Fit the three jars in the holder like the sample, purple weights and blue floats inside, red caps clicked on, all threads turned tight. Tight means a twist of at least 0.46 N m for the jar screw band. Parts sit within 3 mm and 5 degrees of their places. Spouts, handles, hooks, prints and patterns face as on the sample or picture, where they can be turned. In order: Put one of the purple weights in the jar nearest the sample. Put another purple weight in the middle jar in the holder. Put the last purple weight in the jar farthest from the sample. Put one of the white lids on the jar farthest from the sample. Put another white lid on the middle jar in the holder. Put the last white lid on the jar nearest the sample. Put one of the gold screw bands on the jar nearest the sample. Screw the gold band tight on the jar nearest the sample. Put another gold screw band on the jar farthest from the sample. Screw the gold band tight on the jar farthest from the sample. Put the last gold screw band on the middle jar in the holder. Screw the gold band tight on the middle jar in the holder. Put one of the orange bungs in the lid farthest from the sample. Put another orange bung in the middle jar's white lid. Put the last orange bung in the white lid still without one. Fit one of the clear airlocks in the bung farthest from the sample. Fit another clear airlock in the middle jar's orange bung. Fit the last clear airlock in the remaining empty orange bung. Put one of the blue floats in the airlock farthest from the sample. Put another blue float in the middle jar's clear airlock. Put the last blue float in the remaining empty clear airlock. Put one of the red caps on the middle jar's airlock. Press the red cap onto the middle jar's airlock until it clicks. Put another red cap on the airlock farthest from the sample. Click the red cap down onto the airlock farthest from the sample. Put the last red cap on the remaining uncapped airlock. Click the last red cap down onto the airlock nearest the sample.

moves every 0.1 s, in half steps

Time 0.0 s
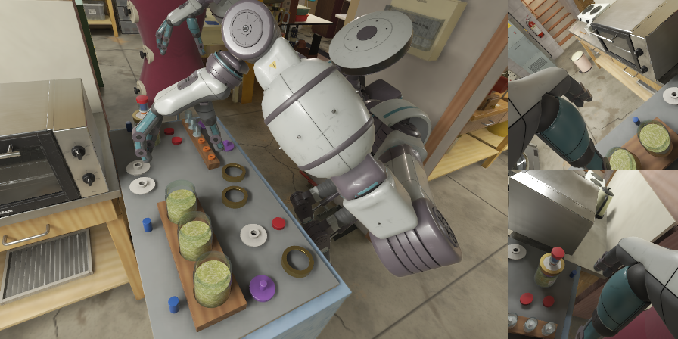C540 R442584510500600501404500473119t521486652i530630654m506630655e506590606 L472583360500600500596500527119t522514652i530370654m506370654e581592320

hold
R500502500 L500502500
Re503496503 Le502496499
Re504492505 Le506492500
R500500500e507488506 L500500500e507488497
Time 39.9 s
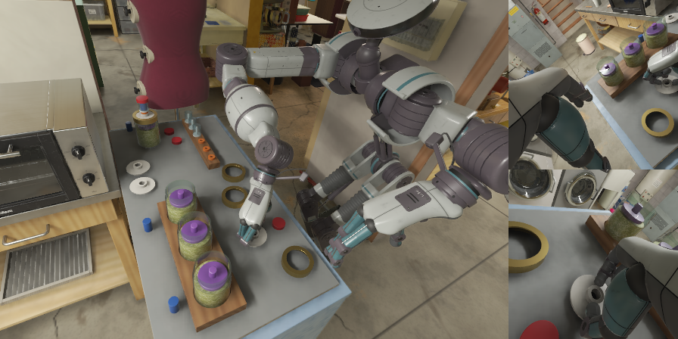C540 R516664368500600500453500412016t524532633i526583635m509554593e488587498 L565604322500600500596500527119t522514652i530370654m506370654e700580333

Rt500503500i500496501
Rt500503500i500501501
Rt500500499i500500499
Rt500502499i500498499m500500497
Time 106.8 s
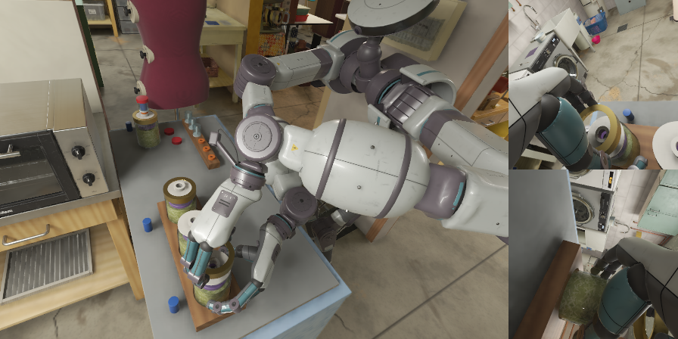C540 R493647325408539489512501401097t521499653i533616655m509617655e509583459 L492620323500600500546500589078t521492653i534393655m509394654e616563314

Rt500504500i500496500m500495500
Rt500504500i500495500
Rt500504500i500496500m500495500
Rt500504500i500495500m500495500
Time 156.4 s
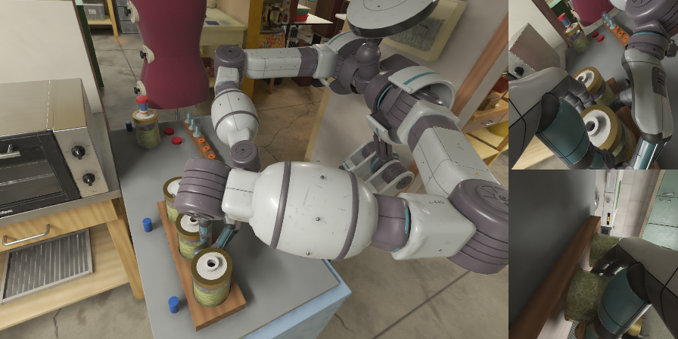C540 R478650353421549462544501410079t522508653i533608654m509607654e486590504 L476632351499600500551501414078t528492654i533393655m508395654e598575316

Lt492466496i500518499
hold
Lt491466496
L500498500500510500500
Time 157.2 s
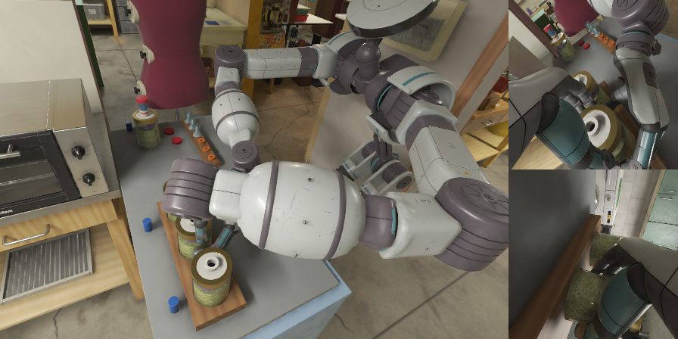C540 R478650353421549463543501410078t523509653i533608654m509607655e487590504 L477632351499600500539500408078t527492654i533393655m508395654e594576317

Rt499529497
hold
L500498500502500499500t493481499i501510500m501509499
Re497500510 L500498500502488499500t499498500i500501500m500501500e512492498
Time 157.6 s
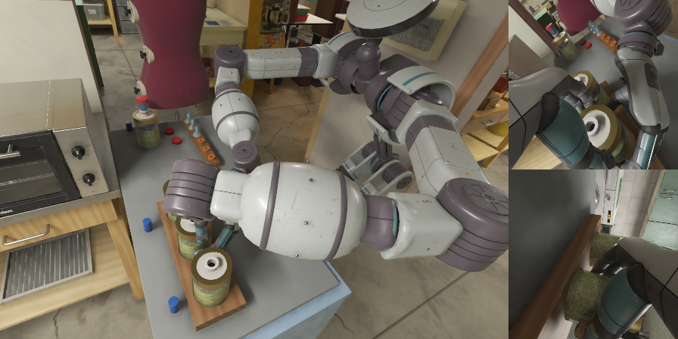C540 R478650353421549463543501410079t522509653i533608654m509607655e487590504 L477632351500600500543500410079t526493654i533393655m508394654e594576317

Rt499517499i500491500m500491499 L501500502500484500500t500501500i500499500m500499500
R503498501t501502500i500499500m500499500
Rt501500500i500501500m500501500 L500500500t501500500i500499500
Rt501500500 Li500499500m500499500
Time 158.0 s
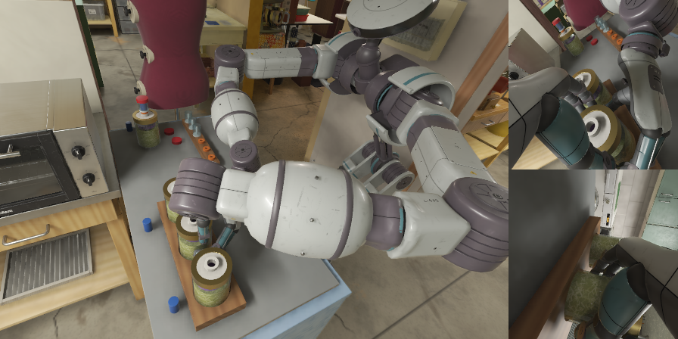C540 R478650353422549461545500411082t522506653i533609654m509609655e486590505 L477632351499600500548500412083t527495653i533391655m508393654e596575316

Rt501500500i500501500m500501500 Lt501503500i499495500m500495500
Ri500501500m500501500 Lt498507500i500492500m500489500
R505496502t500497500i500505500m500505500 L500490500t496510500i500491500m501489500
R514492508t500492500i500508500m500508500 L500472500t495505500i501495500m501493500
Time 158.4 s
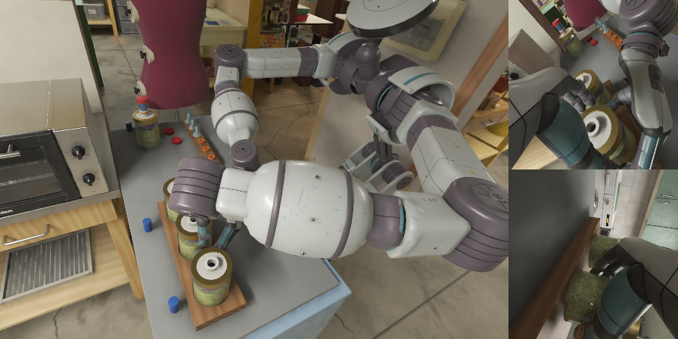C540 R479649353422549460545500411088t523504653i533613654m509612655e486590505 L477630351499600500548500412101t524504654i533383655m509382654e596575316

R524486512t499488500i500510500m500510500 L500458500i501498500
R532480516t499492500i500505500 L502454499
R539476519t499498500e497476510 L500462500
R543474522e499462503 L500480500
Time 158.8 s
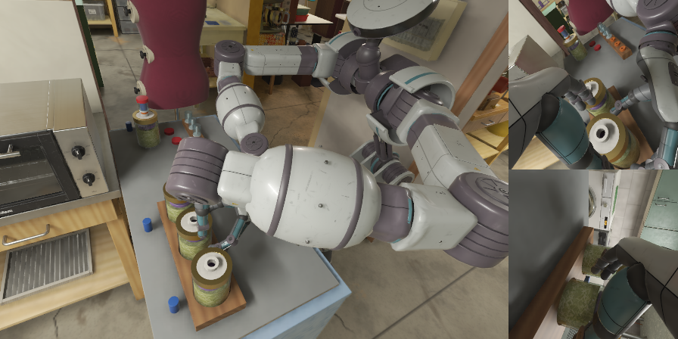C540 R485645357422548460545500411105t522495653i533620655m509620655e486587507 L477622351499600500548500412101t522503653i534382655m509381654e596573317

R542474521e498464507
R536478516
R523484510
R510494505
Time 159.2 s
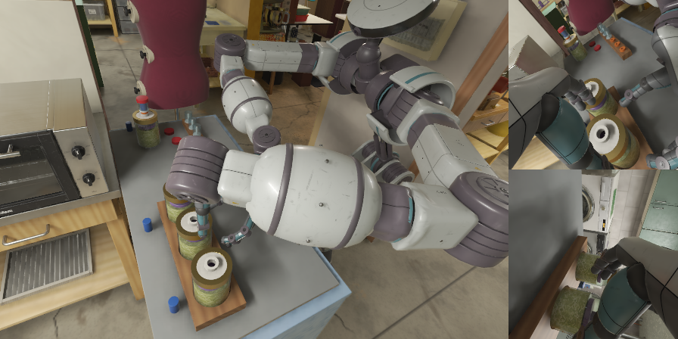C540 R493641360422548460545500411103t521496653i533620655m509620655e485582508 L477622351499600500548500412101t522503653i534382655m509381654e596572317

hold
hold
Li500499500m500501500
Lt500502500i497496500m499514499
Lt500506499i493493499m498543483
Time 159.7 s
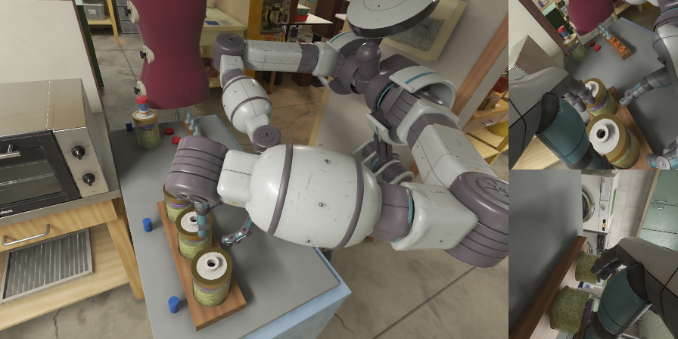C540 R493640361422548461545500411103t521496653i533620655m509620655e485582508 L477622351499600500548500412100t522505653i532379655m508390654e596572317

Lt500509499i492491499m499559454
Lt500508498i492493498m500545445
Lt500505499i494496499m502520458
hold
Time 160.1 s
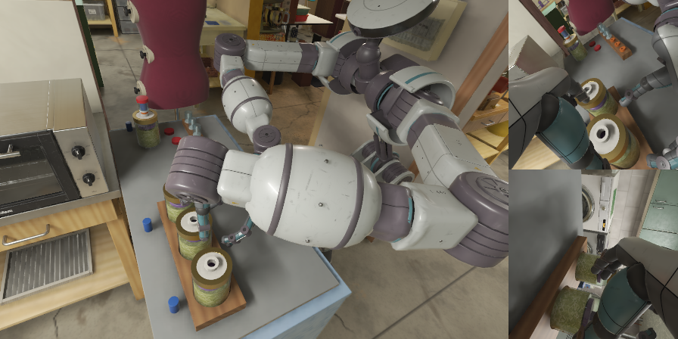C540 R493640361422549461545500411103t521496653i533620655m509620655e485582508 L477622351499600500548500412086t522514652i522370653m508445596e596572317

hold
Lm500501498
hold
R500492504502502499500
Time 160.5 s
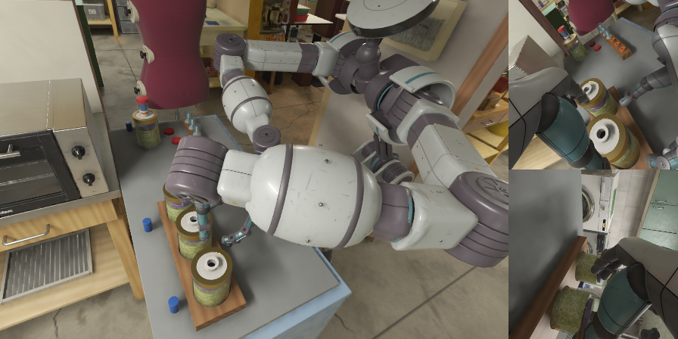C540 R493640361422549461545501411103t521496653i533620655m509620655e485582508 L477622351499600500548500412085t522514652i522372653m509446593e596572317

R497474514503506497500
R493454526502510493500
R491438540503514490500e503420520
R486438552505518485500e509392524 Le499500498
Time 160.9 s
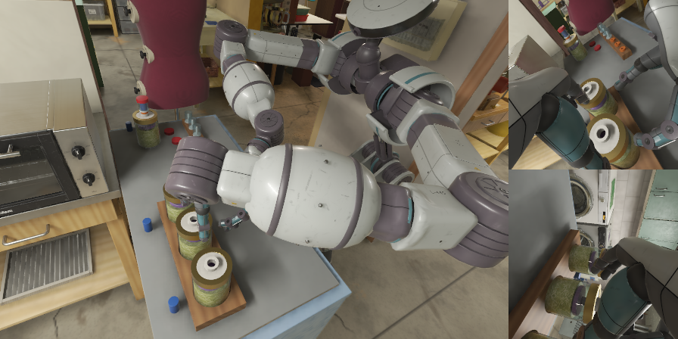C540 R491630368422554468538500407103t521496653i533620655m509620655e485571511 L477622351499600500548500412085t522514652i522372653m509446593e596572317

R483450564508524482500
R479466574507528478500
R478478579506530476500e512426544
R475478580506530476500e517420545 L496494501t500497501i500503501e500494500
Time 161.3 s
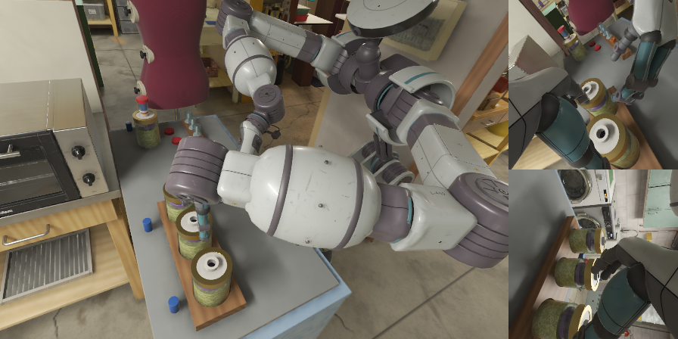C540 R487624385427567486518500402103t521496653i533620655m509620655e487554520 L477622351500600500548500412084t522514652i522372653m509446593e596573317

R476476578504530477500e512448549 L501480502500498500500t500494501i500507501
R476474579502530478500e507468557 L500470513500496500500t500491501i500510501
R475478582502530476500 L501478532500494500500t500489501i500510500
R473478581502530476500 L499490549500490500500t500489500i500509500
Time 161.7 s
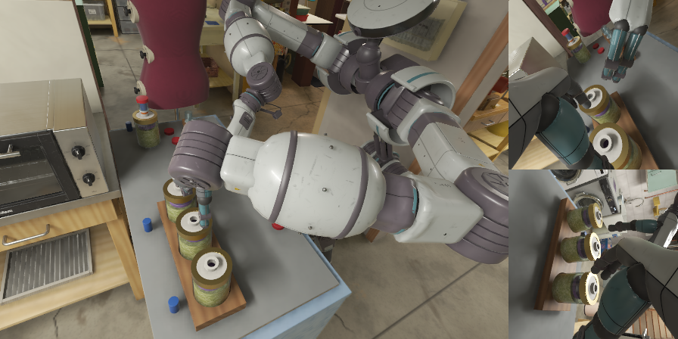C540 R482619402438579502496500400103t521496653i533620655m509620655e489546533 L477617356499600500551500414067t522503653i522385655m509446593e597570317

R473482581500530477500 L498504563500488500500t500489500i500510500
R475480580498530477500 L498512569500486500500t500489500i500510499
R475478580496530478500 L498516575500484500500t500491499i500511493e499490503
R473478581496530478500e513494574 L500516579500484500500t500490494i501510487
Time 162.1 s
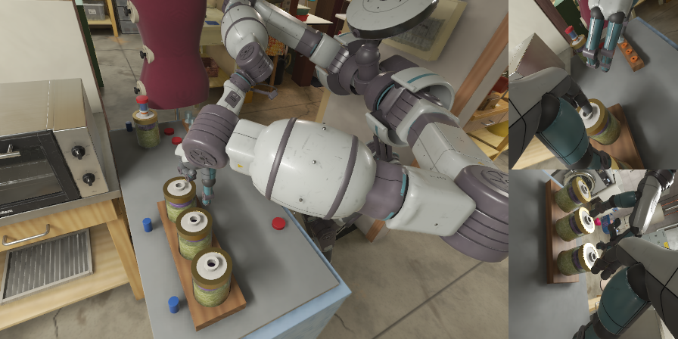C540 R478615418452587511477499403103t521496653i533620655m509620655e491545549 L476619369500600500559500419049t522491653i522397653m509446593e596569317

R473480583495530476500e517488575 L500514579501484502500t501489487i502510484e492490501
R473474581492528479500 L499514577501482502500t502490483i503509487
R474484585492528479500 L503530576502482499500t502494487i502504493
R472480583490530480500 L498526575501484502500t501495492i501503498
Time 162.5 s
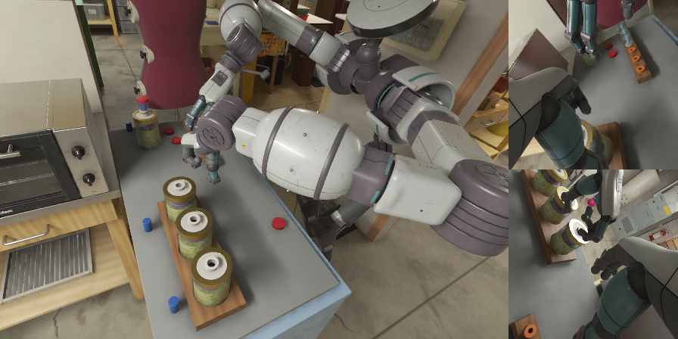C540 R472611438472595514454500411103t521496653i533620655m509620655e494545566 L476624388500600500570500429029t524477636i525409635m509446593e594567318

R473480583490530480500 L498530575500486500500t500495497i500502500e475486512
R474480585488530481500e530508580 L500530575500486500500
R475478586488528481500 L500530573501484502500t500498499
R476478584487528483500 L500528575501484502500t500502501
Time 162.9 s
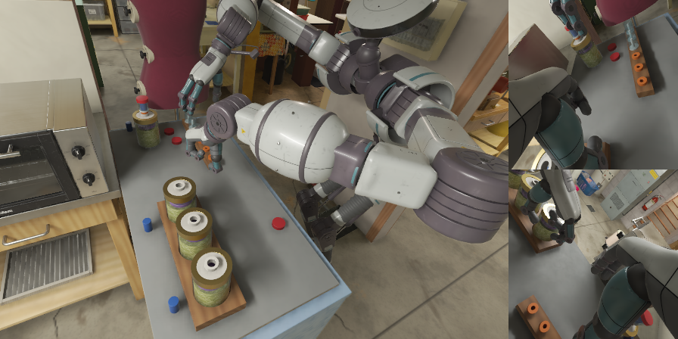C540 R468606457488599510436500423103t521496653i533620655m509620655e501548584 L476630405499600500578500437024t524473633i525411635m509446593e587564321

R477486581485528484500 L500534575500484500500t500499500
R477488575486526486500e537518569 L498532574500484500500
R479494563489522489500 L498530574501484502500t500498499
R486498544493516492500 L500530573501484502500
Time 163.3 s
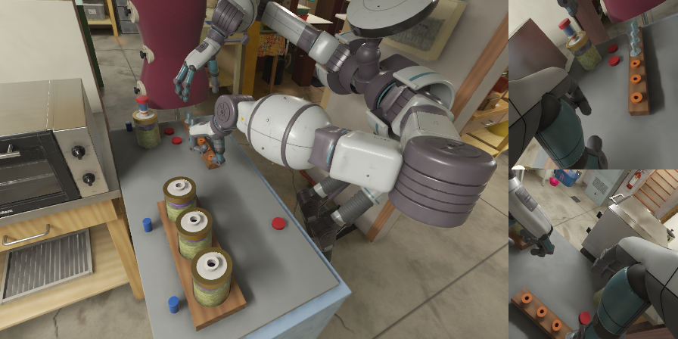C540 R464604471499600501423500436103t521496653i533620655m509620655e508552599 L475637421499600500585500447023t524472633i525411635m509446593e578562326

R496500518 L502532572500484500500e446496531
R499500503 L499532571500484500500e442498535
L498528569501486502500e446504533
L498526563501486502500e450508532
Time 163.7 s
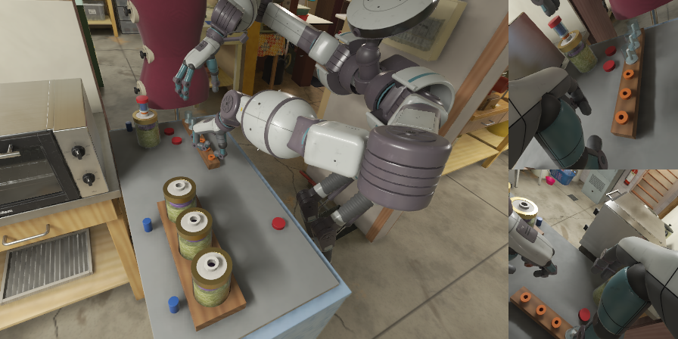C540 R463604472500600501422500438103t521496653i533620655m509620655e509554602 L475644436500600500590500457023t524472633i525411635m509446593e566562333

R500500500 L498524556500488500500e455510528
L501522547500490500500e459512528
L500522534500492500500e471510519
L500518522
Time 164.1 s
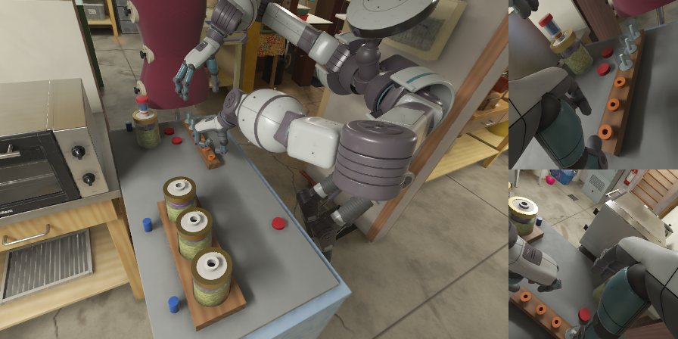C540 R463604473500600501422500438103t521496653i533620655m509620655e509554602 L475649445500600500593500463023t524472633i525411635m509446593e557564339

hold
L501500502501500502500
hold
hold
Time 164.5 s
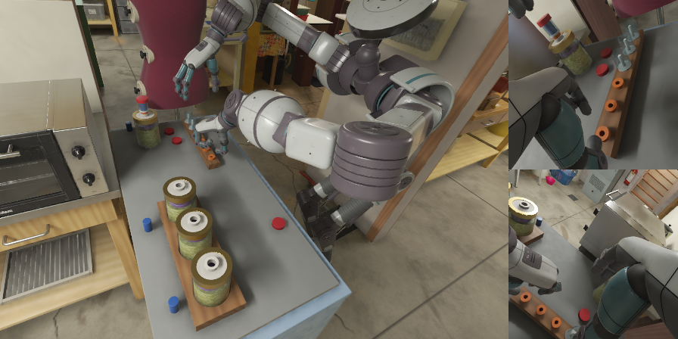C540 R463604472500600501422500438103t521496653i533620655m509620655e509554602 L475649446499600500593501463023t524472633i525411635m509446593e556565339

L502514499
L504530500502500499500
L504538500
L500538500t500499500i500502500
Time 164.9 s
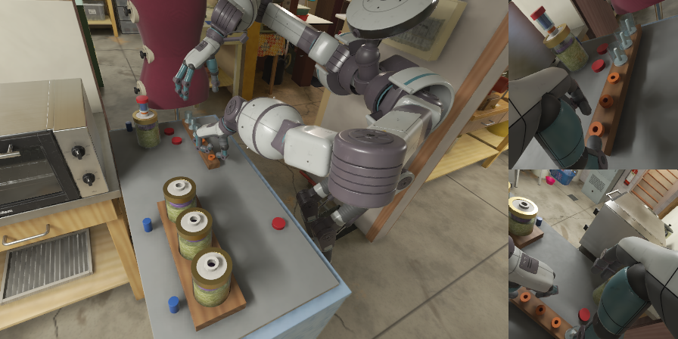C540 R463604473500600501422500438103t521496653i533620655m509620655e509554602 L476654446500600501593501463023t524472633i525411635m509446593e555569339

L500532500t500495500i501505500e494514502
L500522500i501505500
L501510502i501505500
Lt500498500i500505500
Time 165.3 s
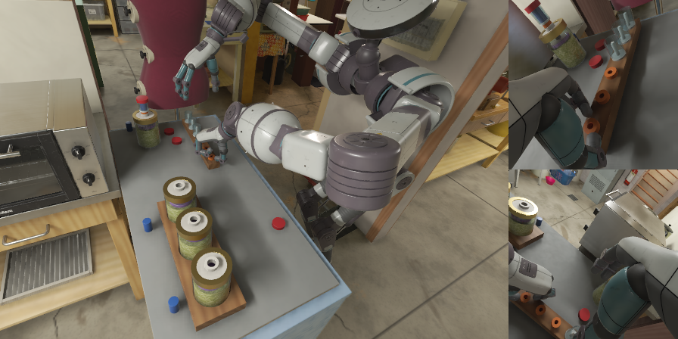C540 R463604473500600501422500438103t521496653i533620655m509620655e509554602 L475659446499600501593501464016t524468633i526417635m509446593e555571339

L502506499
Lt500498500i500504501
Lt500497500i500504501
Lt500497500i500504501
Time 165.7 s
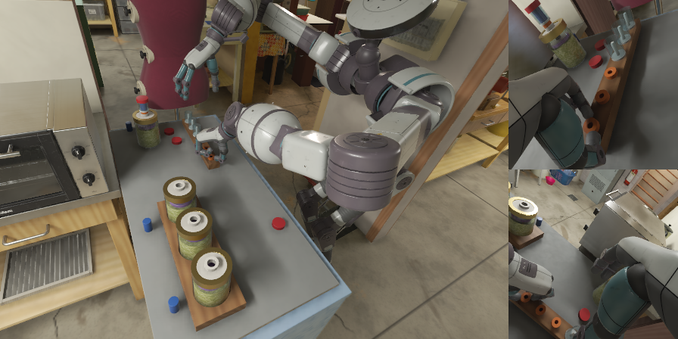C540 R463604473500600501422500438103t521496653i533620655m509620655e509554602 L475659446499600501593501464011t524465633i526422635m509446593e555571339

Lt500501500i500500501
Lt500499499i500501499m500500499
Lt500497498i500503498m500500496
Li500503499
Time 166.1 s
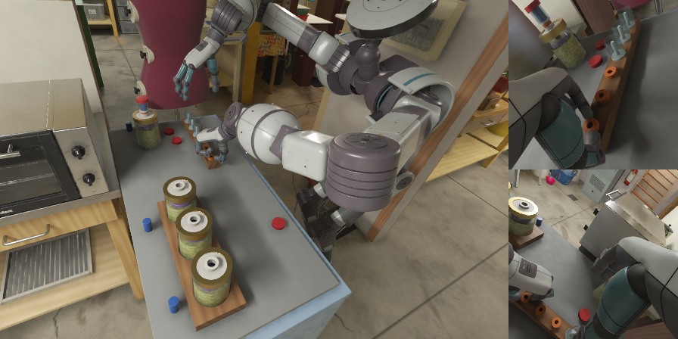C540 R463604472500600501422500438103t521496653i533620655m509620655e509554602 L475659446499600501593501464010t524465633i526422634m509446591e555571339

Lt500497499i500503500m500500496
Lm500500496
Li500504500m500500496
L503498501t500497499m500500496
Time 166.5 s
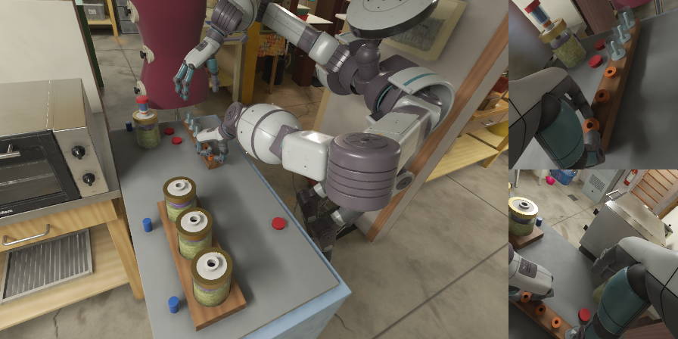C540 R463604472500600501422500438103t521496653i533620655m509620655e509554602 L475659446499600501593501464009t524464633i526423635m509446585e555571339

L503492501
L500486500m500500496
L499478498
L500466496i501504498m500500496
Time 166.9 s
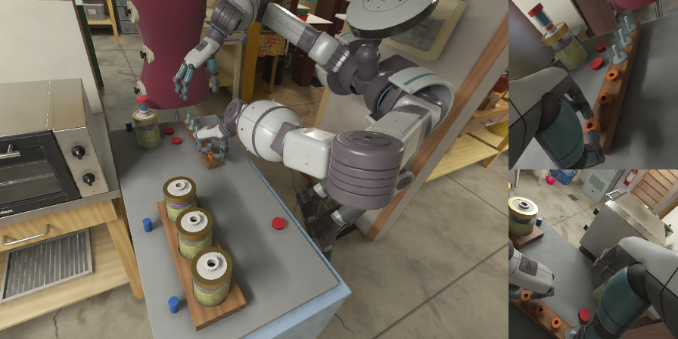C540 R463604472500600501422500438103t521496653i533620655m509620655e509554602 L476656446500600501593501463009t524464633i526423635m509446582e555570339

L501456487e515468494
L504454460m500499498
L509458433
L513464410
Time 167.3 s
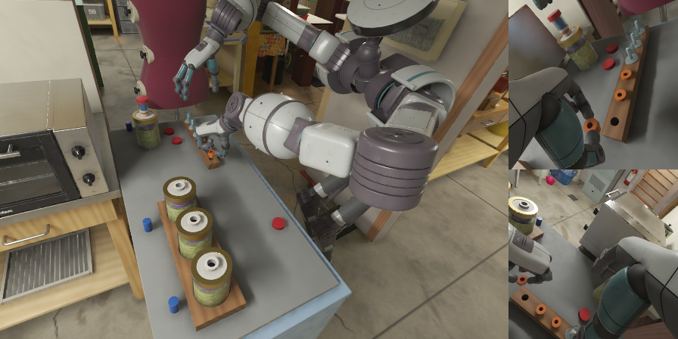C540 R463604473500600500422500438103t521496653i533620655m509620655e509553602 L477647438499600501593501464009t524464633i527423635m509445579e563565334

L511462400e584482451
L512462397e586486455
L512462397e588492456
L512460395499502498500e586496461
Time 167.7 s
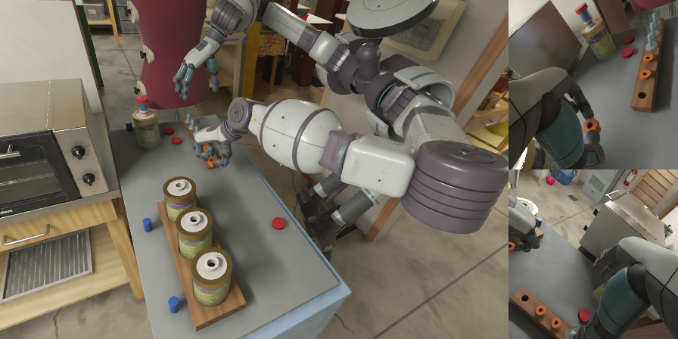C540 R463604472500600500422500438103t521496653i533620655m509620655e509553602 L480637413499600501593501463010t524464633i527423635m509445579e582562323

L512464395e578504469
L510464396e577506471
L512464397e573504477
L512466395e569506480
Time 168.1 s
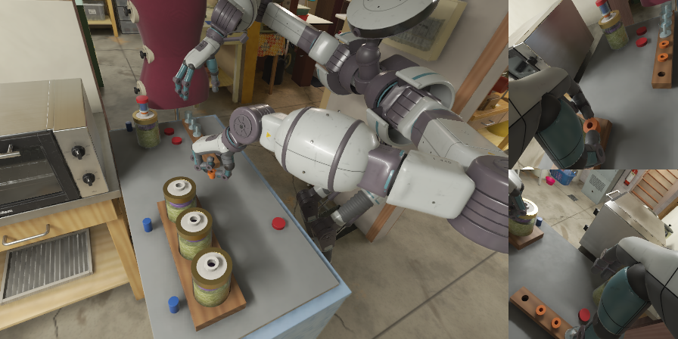C540 R463604472500600501422500438103t521496653i533620655m509620655e509554602 L483630390499600501593501463010t524464633i527423635m509445579e599563317

L512468395e564512482
L511472393e560518484
L511476393e557514487
L513482393e550516490
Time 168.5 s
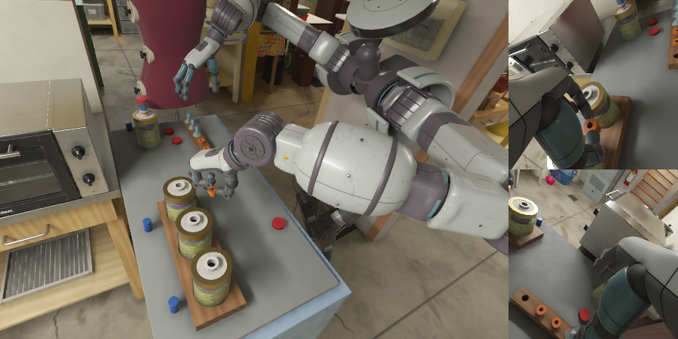C540 R463604472500600501422500438103t521496653i533620655m509620655e509554602 L485625370499600501593501463010t524464633i527423635m509445579e613567314

L510478391e544514492
L512484391e540514493
L512494391499502498500e530514495
L511496393e526512496
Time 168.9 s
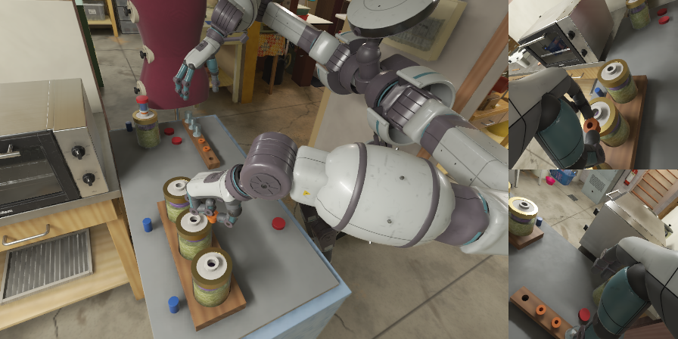C540 R463604472500600501422500438103t521496653i533620655m509620655e509553602 L488621343500600501592501462010t524464633i527423635m509445579e622570312

L511498400500500500500e523508498
L510502413
L507498429
L505504451
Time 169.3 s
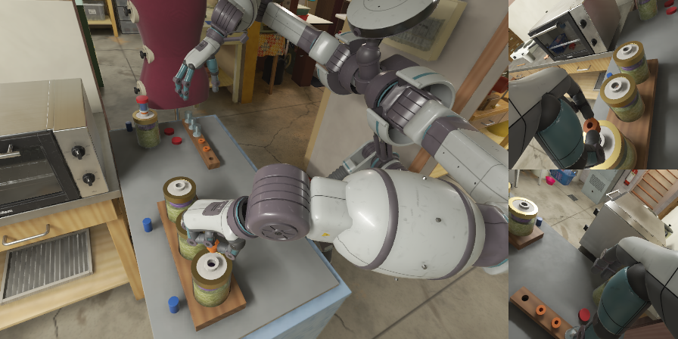C540 R463604472500600501422500438103t521496653i533620655m509620655e509554602 L490621327500600502592501462010t524464633i527423635m509445579e626572312

L503508469
L501508485
L500502496t501497499m500499500
hold
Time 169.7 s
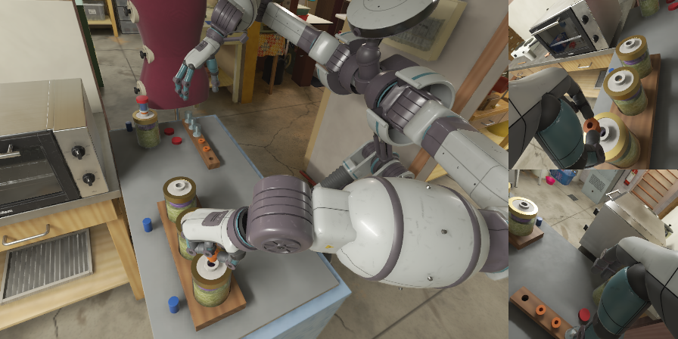C540 R463604472500600501422500438103t521496653i533620655m509620655e509554602 L491622322500600501593501462010t524464633i527423635m509444579e626573312

hold
L499508503498500501500
L497518503496500501500
L497524503
